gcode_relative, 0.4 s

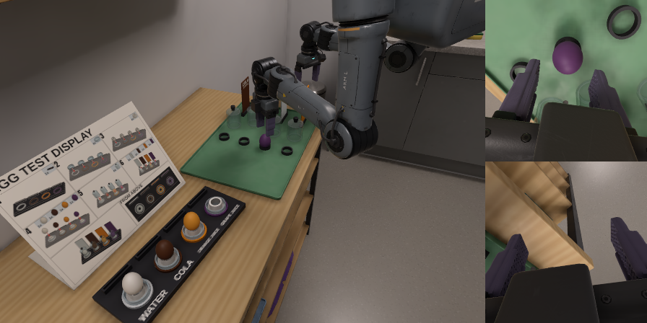R 523 -148 92, 0 0 -100, 0 -100 0, 94. L 346 226 91, 0 1 -100, 99 -17 0, 57. Base. Camera -367 797 680, 65 -43 -63, -58 -81 -4

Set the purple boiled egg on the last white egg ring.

T2 G91 G1 X0.3 Y-3.6 Z-0.6
